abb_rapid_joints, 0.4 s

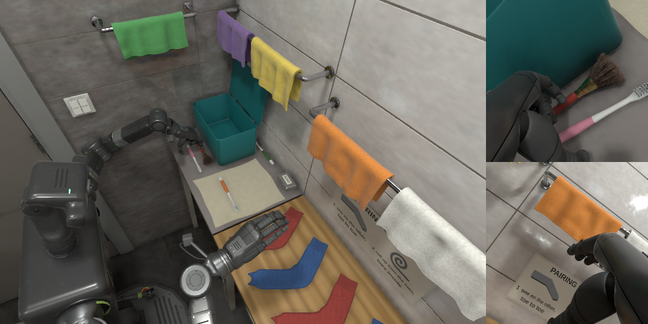R joints 89 60 -59 138 -163 70 -108, 532 -170 1092, 81 14 -57, 56 8 82, 96, tips 15 -12 123, 21 106 124, 4 106 125, -13 107 122, -28 104 102. L joints 36 69 -5 107 65 -81 19, 499 439 875, 0 0 -100, -100 -1 0, 45, tips 15 -5 123, 15 -87 122, 7 -43 75, -10 -41 66, -21 -39 59. Torso joints 173. Base. Camera 310 -476 1755, 30 61 -73, 90 -44 0
T_ROB_R: MoveAbsJ [88.9,59.6,-58.7,137.6,-163.4,69.5,-108.3], vmax, fine, tool0;
T_ROB_R: g_MoveTo 96.0;
T_ROB_R: Set_thumb [14.9,-12.0,123.1];
T_ROB_R: Set_index [21.1,105.7,124.2];
T_ROB_R: Set_middle [3.9,106.3,125.3];
T_ROB_R: Set_ring [-12.5,106.7,121.6];
T_ROB_R: Set_little [-28.2,104.4,102.2];
T_ROB_L: MoveAbsJ [36.0,69.2,-5.4,107.4,65.0,-80.9,18.6], vmax, fine, tool0;
T_ROB_L: g_MoveTo 45.2;
T_ROB_L: Set_thumb [15.4,-5.0,123.0];
T_ROB_L: Set_index [15.2,-87.2,122.1];
T_ROB_L: Set_middle [6.6,-43.2,74.6];
T_ROB_L: Set_ring [-9.9,-40.7,66.2];
T_ROB_L: Set_little [-20.9,-39.4,59.2];
Set_torso [172.6];
Set_base [0.0,0.0,0.0];

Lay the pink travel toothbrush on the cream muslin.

T_ROB_L: MoveAbsJ [35.0,69.4,-5.0,107.3,65.0,-80.2,18.5], vmax, fine, tool0;
T_ROB_L: g_MoveTo 33.1;
T_ROB_L: Set_thumb [15.5,-14.4,108.6];
T_ROB_L: Set_index [15.2,-80.0,108.9];
T_ROB_L: Set_middle [6.6,-43.2,74.7];
T_ROB_L: Set_ring [-10.0,-40.9,66.2];
T_ROB_L: Set_little [-21.4,-39.6,59.7];
